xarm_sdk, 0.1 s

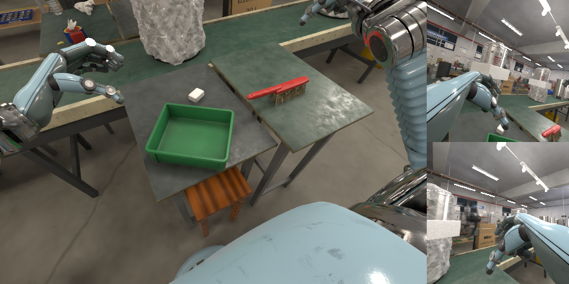R 463 -464 1150, 74 13 -66, 54 -70 48, 81, tips 16 40 127, 26 137 127, 7 137 127, -10 63 71, -21 60 63. L 500 -3 1070, -10 -86 -50, -90 29 -33, 74, tips 16 -44 128, 25 -134 128, 6 -134 127, -11 -136 122, -28 -138 106. Camera 123 -34 1299, 51 -27 -82, -46 -89 0
right.set_servo_cartesian([463.4, -463.8, 1150.0, 144.0, -35.8, 60.8])
right.set_gripper_position(637)
right.move_thumb(16.3, 39.6, 127.4)
right.move_index(25.7, 137.1, 127.5)
right.move_middle(7.3, 136.9, 127.2)
right.move_ring(-9.5, 63.1, 71.0)
right.move_little(-20.9, 60.3, 62.7)
left.set_servo_cartesian([500.4, -3.3, 1070.1, -146.8, -53.0, -135.7])
left.set_gripper_position(579)
left.move_thumb(16.0, -44.1, 127.6)
left.move_index(24.7, -133.9, 127.7)
left.move_middle(6.4, -134.4, 127.2)
left.move_ring(-11.2, -135.5, 122.3)
left.move_little(-27.5, -137.6, 106.0)

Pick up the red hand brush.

right.set_servo_cartesian([464.8, -467.6, 1128.2, 145.6, -27.8, 62.9])
right.move_thumb(16.3, 40.2, 127.4)
right.move_index(25.7, 137.6, 127.4)
right.move_middle(7.4, 137.2, 127.2)
right.move_ring(-9.5, 63.1, 72.0)
right.move_little(-20.1, 60.2, 63.0)
left.set_servo_cartesian([488.9, -12.7, 1053.3, -148.3, -47.1, -135.4])
left.set_gripper_position(580)
left.move_thumb(16.1, -43.1, 127.6)
left.move_index(24.7, -134.2, 127.6)
left.move_middle(6.4, -134.8, 127.2)
left.move_ring(-11.3, -135.5, 122.4)
left.move_little(-27.5, -137.7, 105.9)
